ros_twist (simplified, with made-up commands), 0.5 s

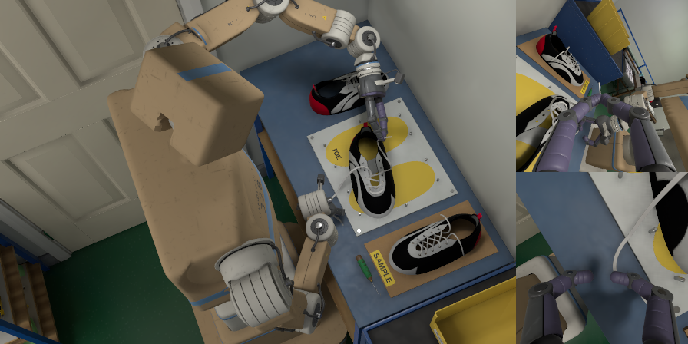R 260 17 1, 17 26 -95, 84 -54 0, 22, tips 0 -20 130, 0 19 131. L 441 46 256, -22 -90 -37, -56 -19 81, 0, tips 0 4 146, 0 -6 148. Base. Camera 51 -580 1660, 5 43 -90, 92 -37 -12

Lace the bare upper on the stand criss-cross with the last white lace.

right_twist: {linear: {x: 0.021, y: -0.010, z: 0.018}, angular: {x: -0.16, y: 0.05, z: 0.47}}
right_gripper: {position: 0.015}
right_thumb: {thumb_x: 0.000, thumb_y: -0.001, thumb_z: -0.001}
right_index: {index_x: 0.000, index_y: -0.005, index_z: -0.003}
left_twist: {linear: {x: 0.000, y: -0.001, z: 0.000}, angular: {x: 0.00, y: 0.00, z: 0.00}}
left_gripper: {position: 0.000}
left_thumb: {thumb_x: 0.000, thumb_y: 0.000, thumb_z: 0.000}
left_index: {index_x: 0.000, index_y: 0.000, index_z: 0.000}
cmd_vel: {linear: {x: 0.000, y: 0.000}, angular: {z: 0.000}}
